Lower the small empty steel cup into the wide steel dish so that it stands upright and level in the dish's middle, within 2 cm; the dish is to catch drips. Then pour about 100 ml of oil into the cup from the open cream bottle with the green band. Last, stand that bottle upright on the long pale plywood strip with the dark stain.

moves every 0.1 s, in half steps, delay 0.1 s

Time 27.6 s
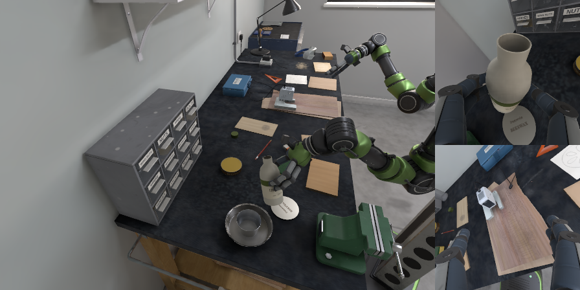C541 R645629536433573513557539572126t500425646i512574647m488574647e718637471 L536637359428558463489544589055t500536645i512465646m488464646e653641367

L466516357458494481500
L465516363460494483500
L471514377464494485500
L475510395468496487500
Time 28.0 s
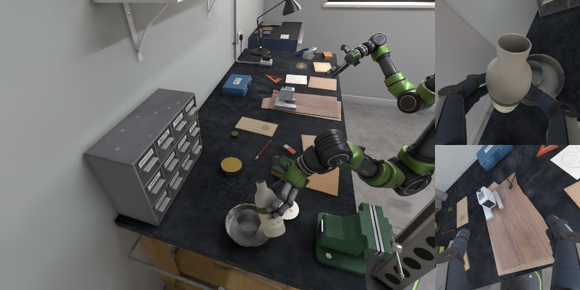C541 R645629536433573513557539572126t500425646i512574647m488574647e718637471 L530640337434555448492563577055t500536645i512465646m488464646e643641366

L482508422476496489500
L487504446484498492500
L495502470490498496500
hold
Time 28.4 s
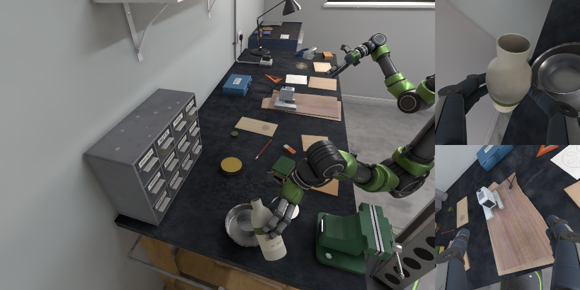C541 R645629536433573513557539572126t500425646i512574647m488574647e718637471 L527641324439551440495573568055t500536645i512465646m488464646e636640364

hold
hold
hold
hold
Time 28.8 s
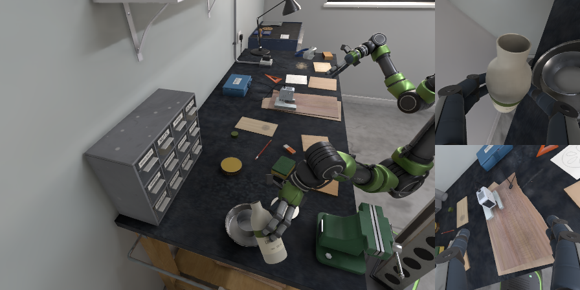C541 R645629536433573513557539572126t500425646i512574647m488574647e718637471 L527642323439551439495574567055t500536645i512465646m488464646e636640364

hold
hold
L502498502
hold
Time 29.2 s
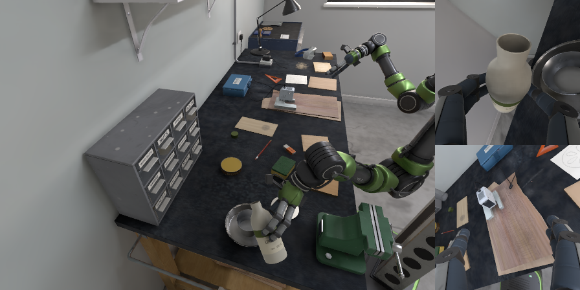C541 R645629536433573513557539572126t500425646i512574647m488574647e718637471 L527642323439551439495574567055t500536645i512465646m488464646e636640364

hold
hold
hold
L504498496492500496500
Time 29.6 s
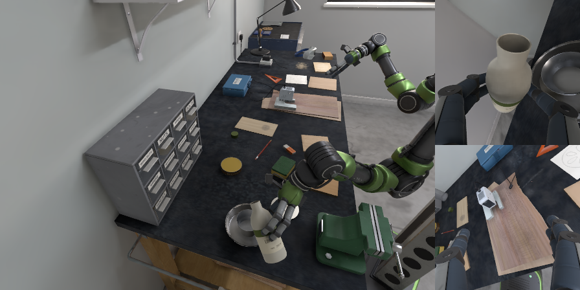C541 R645629536433573513557539572126t500425646i512574647m488574647e718637471 L527642323439551439495574567055t500536645i512465646m488464646e636640364

L504502494482500492500
L504508492470500485500
L504516492462500481500
L504524494459500479500
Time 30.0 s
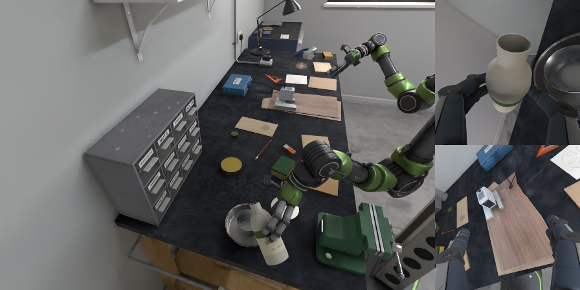C541 R645629536433573513557539572126t500425646i512574647m488574647e718637471 L527643322441548435499580560055t500536645i512465646m488464646e635640364

L504526494457500479500
L504524496455500477500
L504518498455500477500
L502508500457500479500
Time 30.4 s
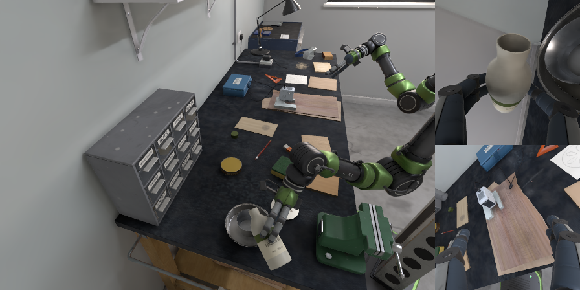C541 R645629536433573513557539572126t500425646i512574647m488574647e718637471 L527647321447536423511593536055t500536645i512465646m488464646e636641366

L502502502460500481500
L502498502464500483500
L502498502470500485500
L500496502476500487500
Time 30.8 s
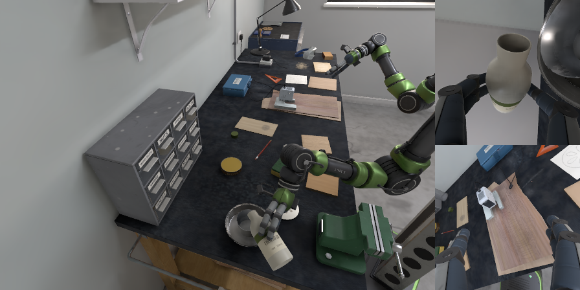C541 R645629536433573513557539572126t500425646i512574647m488574647e718637471 L527647321450525417520596517055t500536645i512465646m488464646e635640367

L500496502480500490500
L500496502484500492500
L502496502488500494500
L502496500492500496500
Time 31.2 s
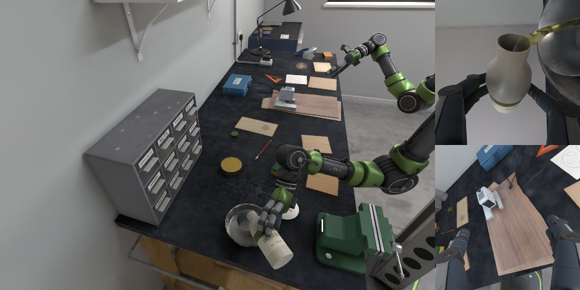C541 R645629536433573513557539572126t500425646i512574647m488574647e718637471 L527647322451519415525596507055t500536645i512465646m488464646e634640367

L502496500494500498500
hold
hold
hold
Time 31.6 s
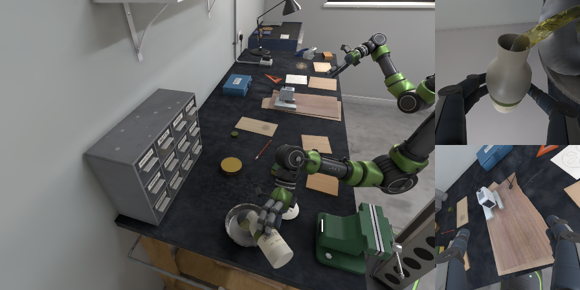C541 R645629536433573513557539572126t500425646i512574647m488574647e718637471 L527646322451518414526596505055t500536645i512465646m488464646e634640367

hold
hold
hold
L502498500498500500500
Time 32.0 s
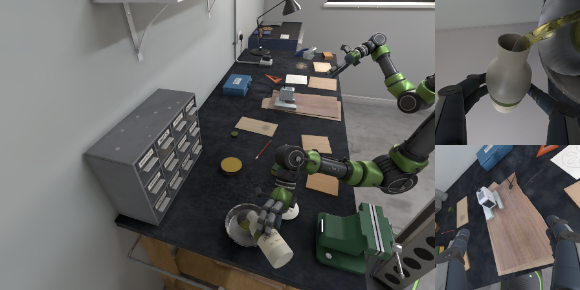C541 R645629536433573513557539572126t500425646i512574647m488574647e718637471 L527646322451518414526596505055t500536645i512465646m488464646e634640367

L502498500498500498500
hold
L502498500498500498500
hold
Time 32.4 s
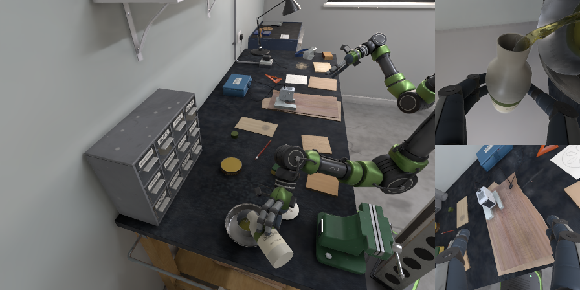C541 R645629536433573513557539572126t500425646i512574647m488574647e718637471 L527646322451517414527596504055t500536645i512465646m488464646e633640367

L502496500496500500500
hold
L502496500496500498500
hold
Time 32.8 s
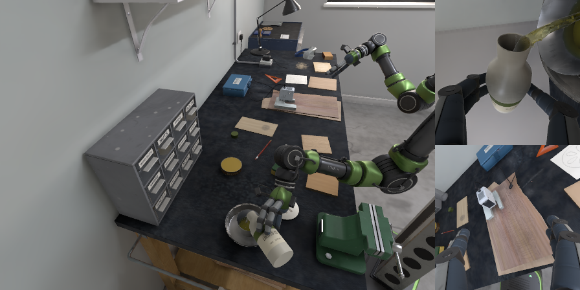C541 R645629536433573513557539572126t500425646i512574647m488574647e718637471 L527646322451516414527596502055t500536645i512465646m488464646e633640367

hold
L502498500498500500500
L502498500498500500500
hold
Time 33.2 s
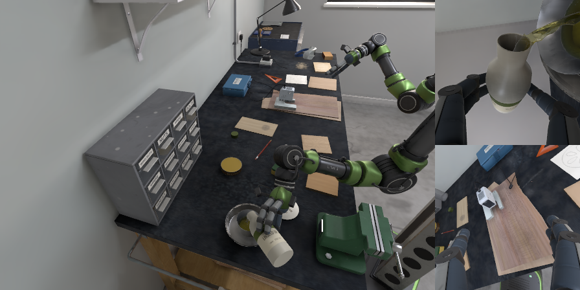C541 R645629536433573513557539572126t500425646i512574647m488574647e718637471 L527646322452515414528596501055t500536645i512465646m488464646e633640368

hold
hold
L502498498498500500500
hold
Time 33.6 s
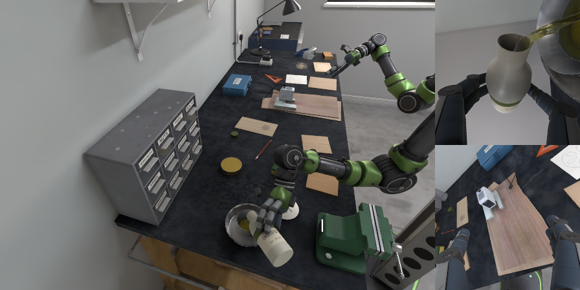C541 R645629536433573513557539572126t500425646i512574647m488574647e718637471 L527646322452515414529596500055t500536645i512465646m488464646e633640368

L502498500498500498500
L502496500498500498500
hold
L502496500498500500500
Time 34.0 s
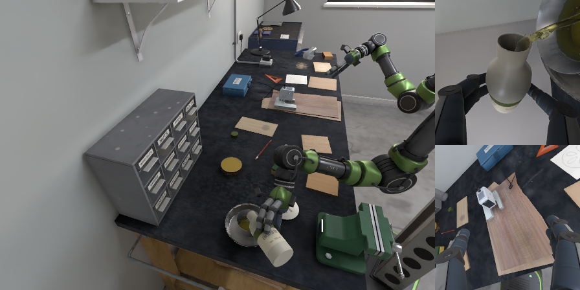C541 R645629536433573513557539572126t500425646i512574647m488574647e718637471 L527646322452514414529596499055t500536645i512465646m488464646e633640368

L502498500496500500500
L502498500
L502498500496500498500
hold
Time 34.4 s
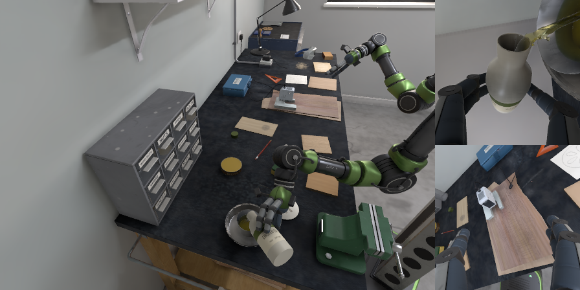C541 R645629536433573513557539572126t500425646i512574647m488574647e718637471 L527646322452513413530595498055t500536645i512465646m488464646e633640368

L500496500498500498500
hold
L502500498508500504500
L504504494518500510500
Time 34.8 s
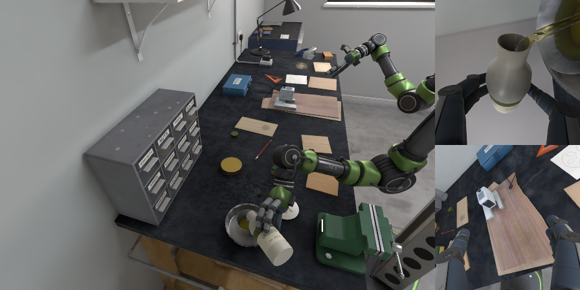C541 R645629536433573513557539572126t500425646i512574647m488574647e718637471 L527645323452513413530595497055t500536645i512465646m488464646e633640368

L506506492530500517500
L506506492540500519500
L506504492543500521500
L504500494547500523500
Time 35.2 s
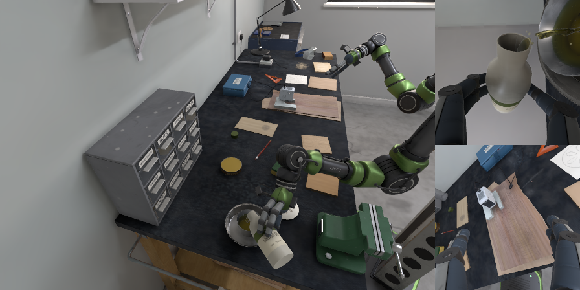C541 R645629536433573513557539572126t500425646i512574647m488574647e718637471 L527647322451522416523597512055t500536645i512465646m488464646e634640367

L504496496547500523500
L502488498547500525500
L502480500545500523500
L500470502545500523500
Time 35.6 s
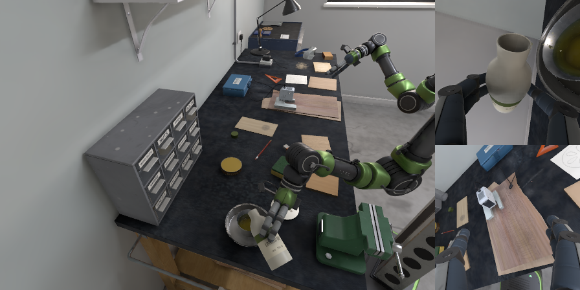C541 R645629536433573513557539572126t500425646i512574647m488574647e718637471 L527647321447536423511592537055t500536645i512465646m488464646e635640366

L500468504545500523500
L498468506545500523500
L498476506539500521500
L498484506532500517500
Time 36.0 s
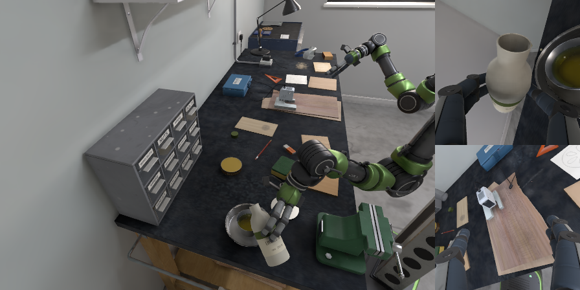C541 R645629536433573513557539572126t500425646i512574647m488574647e718637471 L527642323441548435499579561055t500536645i512465646m488464646e635640364

L500490504
hold
hold
hold
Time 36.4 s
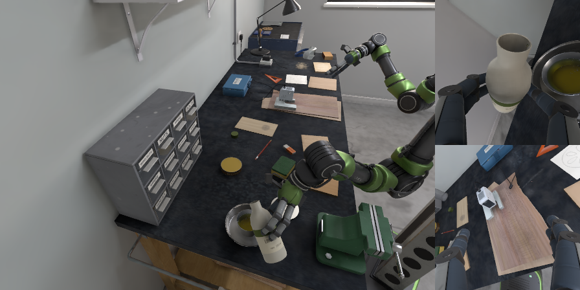C541 R645629536433573513557539572126t500425646i512574647m488574647e718637471 L527641323439551439495574567055t500536645i512465646m488464646e635640364

hold
hold
L506498506504502502500
L510498518508504502500
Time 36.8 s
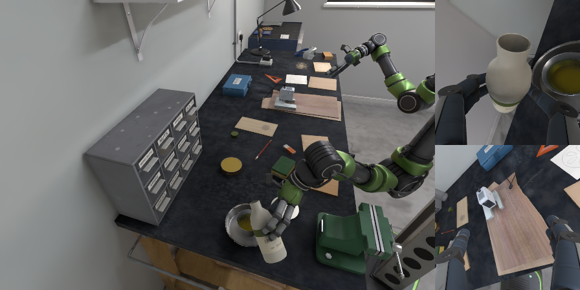C541 R645629536433573513557539572126t500425646i512574647m488574647e718637471 L527641323439551439495574567055t500536645i512465646m488464646e635640364

L515494536514506504500
L523492557522508507500
L530490581530512509500
L538488599536516511500
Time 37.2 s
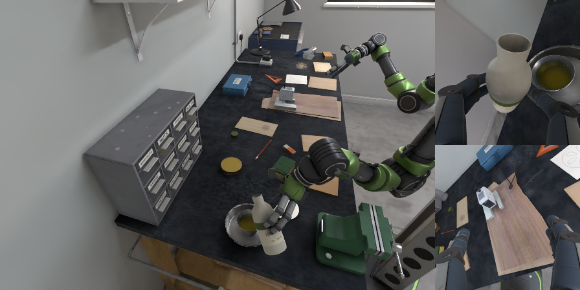C541 R645629536433573513557539572126t500425646i512574647m488574647e718637471 L529641331435555447496567574055t500536645i512465646m488464646e639641365

L541486613542518513500
L543484617544518513500
L543484619546518513500
L543486621546518513500
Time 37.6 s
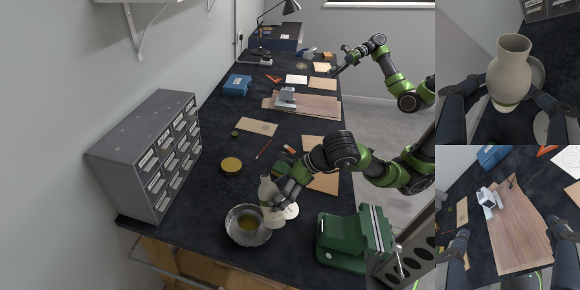C541 R645629536433573513557539572126t500425646i512574647m488574647e718637471 L535639350427560467499548588055t500536645i512465646m488464646e648641367

L545486621546520513500
L545488621546520513500
L545486621546520513500
L543488621546520513500
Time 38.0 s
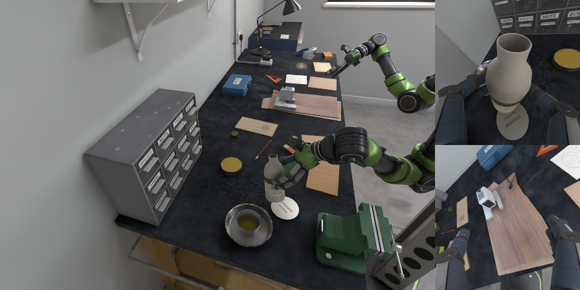C541 R645629536433573513557539572126t500425646i512574647m488574647e718637471 L542637370421560489506526596055t500536645i512465646m488464646e660641369

L537488623542520513500
L533492625538522511500
L523494629530524509500
L515498630522526505500
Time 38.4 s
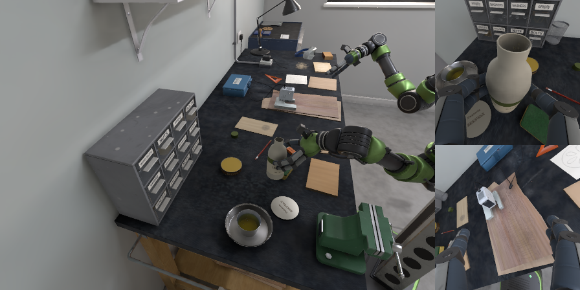C541 R645629536433573513557539572126t500425646i512574647m488574647e718637471 L547635390417555510516506599055t500536645i512465646m488464646e669639367

L505500634514528502500
L499502638508530502500
L494504642504532502500
L490504642502534500500
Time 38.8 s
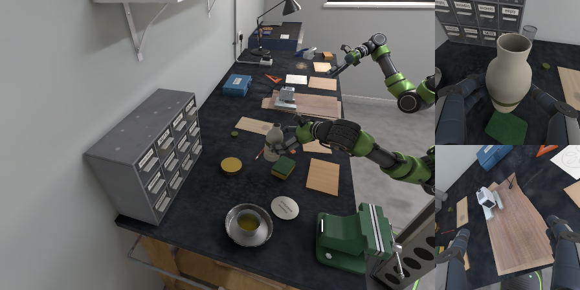C541 R645629536433573513557539572126t500425646i512574647m488574647e718637471 L547636412419553526531500595055t500536645i512465646m488464646e664640364

L490504642500534500500
L488504642500534500500
L490504644500532500500
L488504644500532500500
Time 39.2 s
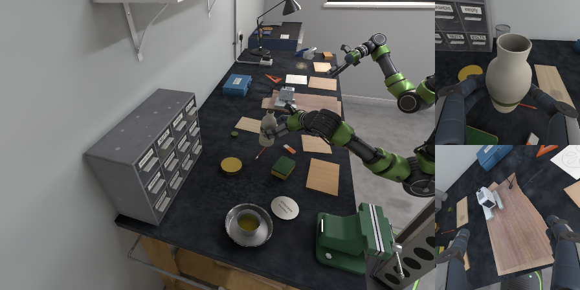C541 R645629536433573513557539572126t500425646i512574647m488574647e718637471 L546637432424553538545500589054t500536645i512465646m488464646e655641365

L490504644500532500500
L488504642500534500500
L488504640500532500500
L489508636500532500500
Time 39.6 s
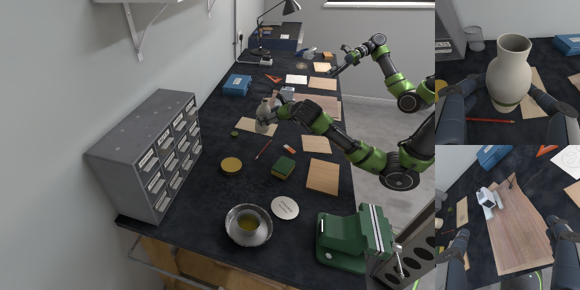C541 R645629536433573513557539572126t500425646i512574647m488574647e718637471 L544638455432553551560500580054t500536645i512465646m488464646e642641371

L491516626502528500500
L495528610502524500500
L498542586502518500500
L500552564500512500500
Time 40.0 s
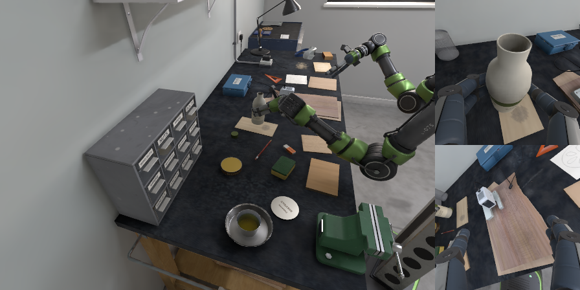C541 R645629537433573513557539572126t500425646i512574647m488574647e718637471 L542642477441553561572500570054t500536645i512465646m488464646e629638381

L501556542
L501554526
L502544514
L502532506
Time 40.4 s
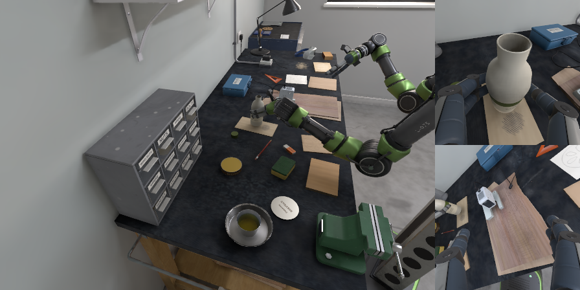C541 R645629536433573513557539572126t500425646i512574647m488574647e718637471 L542650483443553562574500568054t500536645i512465646m488464646e628638383

L502520502
L502512498
hold
hold
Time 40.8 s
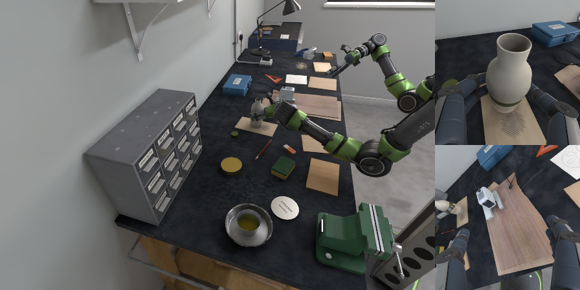C541 R645629536433573513557539572126t500425646i512574647m488574647e718637471 L543654483443553562574500568054t500536645i512465646m488464646e628638383

hold
hold
hold
hold
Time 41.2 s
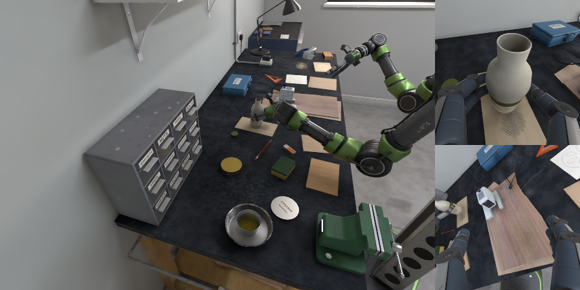C541 R645629536433573513557539572126t500425646i512574647m488574647e718637471 L543654483443553562574500568054t500536645i512465646m488464646e628638383

hold
hold
L500498498t500491499i500507499m500508499
Lt500499500i500501500m500501500
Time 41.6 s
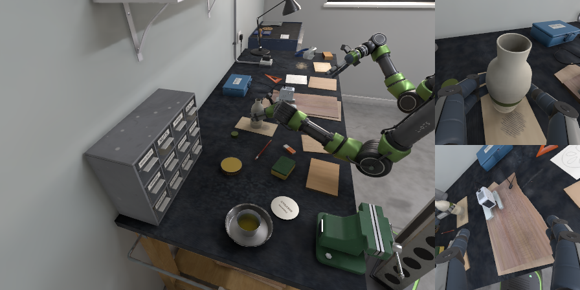C541 R645629537433573513557539572126t500425646i512574647m488574647e718637471 L542654483443553562574500568055t500536645i512465646m488464646e628638383

Lt500501500i500499500m500499500
Lt500502500i500497500m500497500
Lt500503500i500496500m500496500
Lt500506500i500494500m500494500
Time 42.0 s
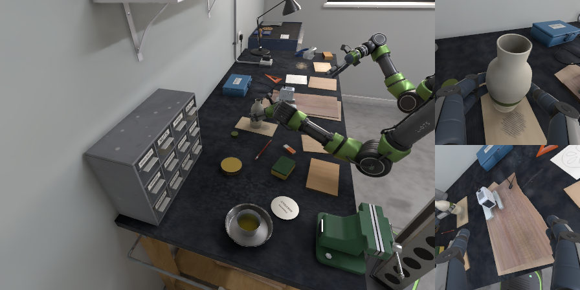C541 R645629536433573513557539572126t500425646i512574647m488574647e718637471 L542654483443553562574500568061t500539645i512462647m488461646e628638383

Lm500496500
Lt500503500
hold
hold
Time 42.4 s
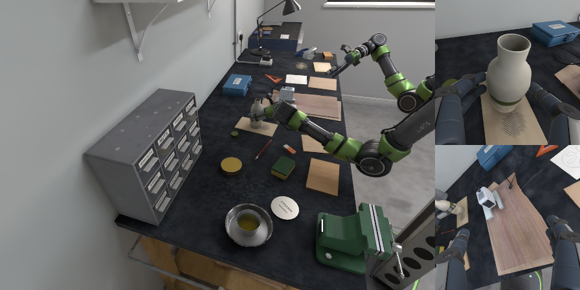C541 R645629536433573513557539572126t500425646i512574647m488574647e718637471 L542654483443553562574500568069t500544645i512457647m488457646e628638383

L504496494t500505500i500495500m500495500
L510490488
L521480477
L533468463
